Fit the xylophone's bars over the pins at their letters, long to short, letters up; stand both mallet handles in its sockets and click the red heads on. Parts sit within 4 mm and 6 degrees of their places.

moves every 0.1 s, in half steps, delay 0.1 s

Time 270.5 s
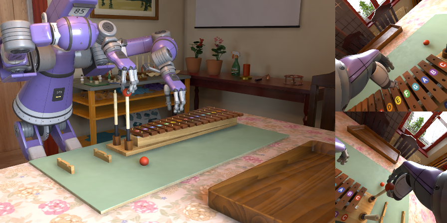C513 R463548544500600500568500427020t511529623i524563625m505565624r490543556e379503526 L504573578500600500443500582035t515478625i524427626m506428625r490460566e491510672

Rt502510497i499494498m501495498
Rt500499500i500501500m499500500
Rt500499500m499501500
Rt500499500i500502500m500502500
Rt500499500i500502500m500503500
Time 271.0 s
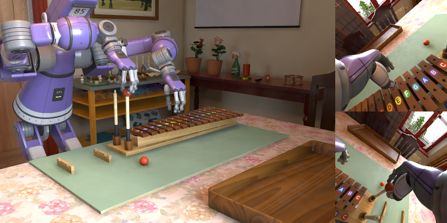C513 R463548544500600500568500427025t511526624i524565626m504567624r490543556e379503526 L504572578500600500443500582035t515478625i524427626m506428625r490460566e491510672

Rt501495500i500507500m500506500r500499502
Rt503490500i499512499m501512500r500499505
Rt503493501i499509500m501508501r500497506
Rt503497501i499504500m501502501r500498506
Rr500499505
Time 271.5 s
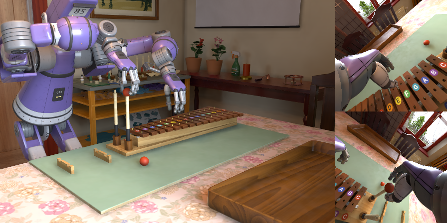C513 R463549544500600500568500427044t514517624i524576625m505577625r490540562e379504526 L504572578500600500443500582035t515478625i524427626m506428625r490460566e491510672

Ri500499500m501498500
Rr500500502
hold
hold
hold
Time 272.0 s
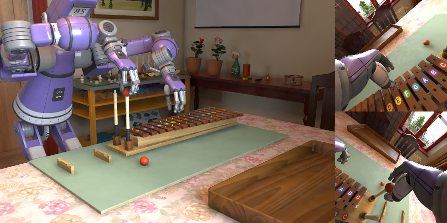C513 R463549544500600500568500427042t515518625i523576625m506575625r490540566e379503526 L504572578500600500443500582035t515478625i524427626m506428625r490460566e491510672

hold
hold
hold
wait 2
R500480500
R500462497500498500500t500499500i500501500m500501500
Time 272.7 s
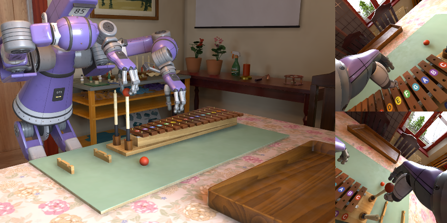C513 R463548544500600500568500427042t515518625i523576625m506575625r490540566e379503526 L504572578500600500443500582035t515478625i524427626m506428625r490460566e491510672

R496462493500494500500
R492476485500488500500e477490492
R485506469500480500500e460510479
R477538454500472500500e445530468
R470558442500466500500
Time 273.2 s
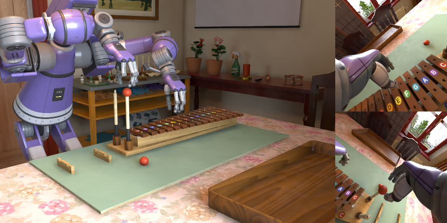C513 R461544540500600500576500435044t514517625i524576625m506576625r490540566e372504522 L504573578500600500443500582035t515478625i524427626m506428625r490460566e491510672

R468564437500462500500
R475570439500462500500
R488572442500464500500
R505580447500462500500
R524580460501462499500e506544497
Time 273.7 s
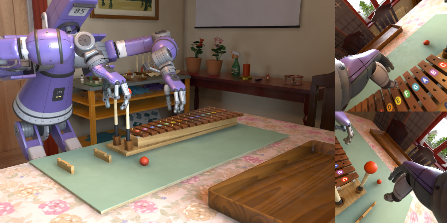C513 R455562523500600500594500465044t514517625i524576625m506576625r490540566e359519516 L504572578500600500443500582035t515478625i524427626m506428625r490460566e491510672

R543576475500462500500
R558572485499462499500
R568570495499462499500
R569564499500464500500
R565560501500464500500
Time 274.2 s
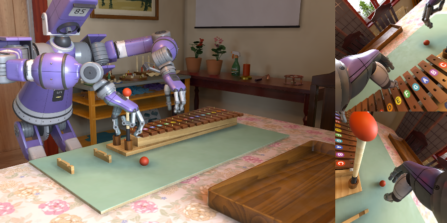C513 R469582518500600501600500500044t514517625i524576625m506576625r490540566e373531520 L504572578500600500443500582035t515478625i524427626m506428625r490460566e491510672

R557560501499466499500
R534550499499476499500
R511538500499486499500
R503520500
hold
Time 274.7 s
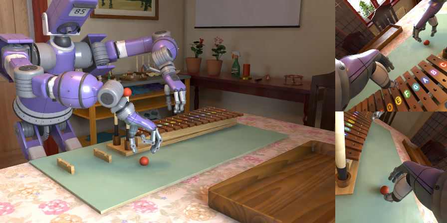C513 R479595518500600501597500523044t514517625i524576625m506576625r490540566e385540527 L504572578500600500443500582035t515478625i524427626m506428625r490460566e491510672

hold
hold
R499500499
hold
hold
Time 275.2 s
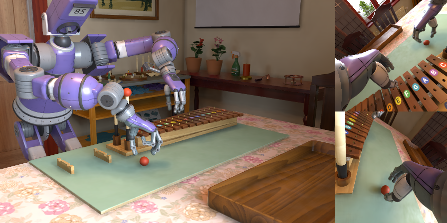C513 R479596518500600500597500523044t514517625i524576625m506576625r490540566e385540527 L504572578500600500443500582035t515478625i524427626m506428625r490460566e491510672

hold
R500516500t501503500i500499500m500499500
R500530497t501507499i500497500m500497499r500500499
R500532497t500502500i500499500m500499500r500500501
R500526500t500506499i500497499m500497499r500500499
R501516501t500501500i500498500m500498500r500500501
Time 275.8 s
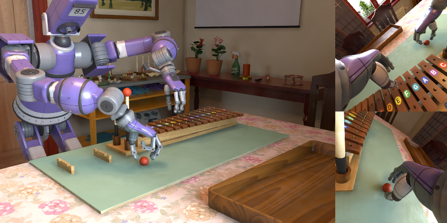C513 R479601518500600501597500523038t515521624i523575625m506574625r490540566e386543529 L504572578500600500443500582035t515478625i524427626m506428625r490460566e491510672

R500506500t500503500i500496500m500496500
R500502500t500503501i500496501m500496501
Ri500496500m500496500
Rt500504500i500495500m500495500
Rt500502500i500494500m500495500
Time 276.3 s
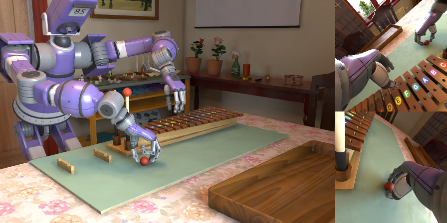C513 R479603518500600500597500523028t515526625i524569626m506569625r490540566e386544529 L504572578500600500443500582035t515478625i524427626m506428625r490460566e491510672

Rt500500499i500499500m500495500
Rt500504499i500498499m500499499
Rt501511498i500497499m500499499r500500498
R500502500t501515496i499494498m500496498r500500497
R500504500i499493498r500500497
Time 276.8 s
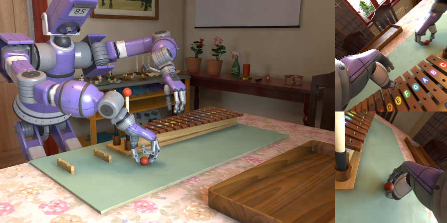C513 R479603518500600500597500523024t515527624i524567625m506566625r490540565e386544529 L504572578500600500443500582035t515478625i524427626m506428625r490460566e491510672

Rt502513497m499494498r500500497
Rt502513497i499492498r500500497
Rt502514496m500494498r500500497
Rr500500497
Rr500501497
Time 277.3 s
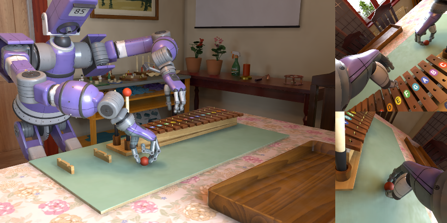C513 R479603518500600500597500523023t515527624i524567625m506565625r490540560e386544529 L504572578500600500443500582035t515478625i524427626m506428625r490460566e491510672

hold
hold
R500484500r500501498e498482496
R500460500
R496426499
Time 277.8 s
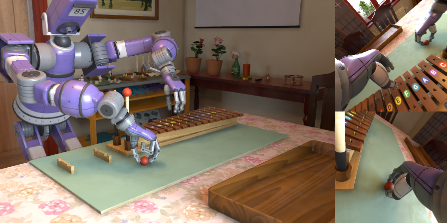C513 R479600518500600500597500523023t515528624i524567625m507565625r490542557e386540528 L504572578500600500443500582035t515478625i524427626m506428625r490460566e491510672

R489406503t503514497r500501499
R473398505
R458402507
R439412509e432450467
R424424514e423456469
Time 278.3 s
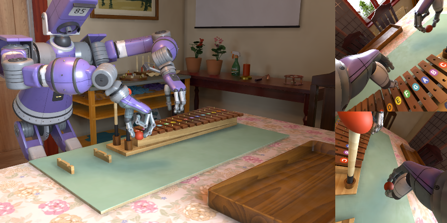C513 R472575519500600500597500523023t516528624i524567625m507565625r490543556e374528520 L504572578499600500443500582035t515478625i524427626m506428625r490460566e491510672

R411432518e411462472
R410436526
R421442544
R440436561
R466438578
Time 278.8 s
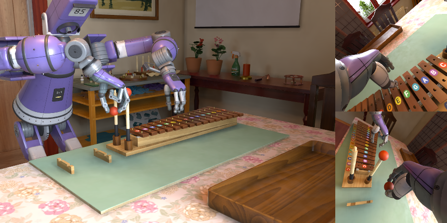C513 R450557527501600500597499523023t516528624i524567625m507565625r490543556e353519515 L504572578500600500443500582035t515478625i524427626m506428625r490460566e491510672

R486438588e504456507
R503442596
R511448593
R514460582
R512474563
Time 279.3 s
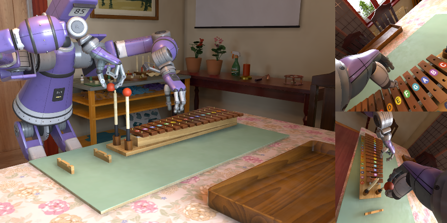C513 R449542551500600500597500523023t516528624i524567625m507565625r490543556e359509518 L504572578500600500443500582035t515478625i524427626m506428625r490460566e491510672

R508498538
R503518517
R500518506
hold
R500502500
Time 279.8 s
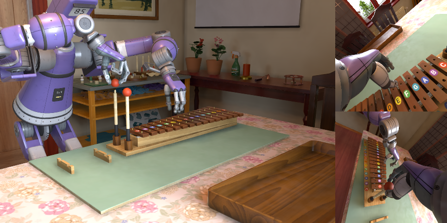C513 R450543559500600500597500523023t516528624i524567625m507565625r490543556e362508518 L504572578500600500443500582035t515478625i524427626m506428625r490460566e491510672

hold
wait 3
R499502499
R497504494
R497506494
R497508497
